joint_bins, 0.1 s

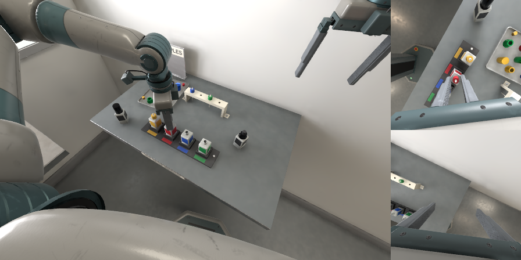R joints 120 42 -103 101 -67 93 -124, 583 -242 268, 0 0 -100, 0 -100 0, 128. L joints 107 45 -110 133 94 -76 -161, 447 198 83, 0 0 -100, 92 40 0, 31. Torso joints 671. Base. Camera 126 18 536, 56 14 -81, 25 -97 0

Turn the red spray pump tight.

128 128 128 128 128 128 128 255 129 128 128 128 129 128 128 62 128 128 128 128
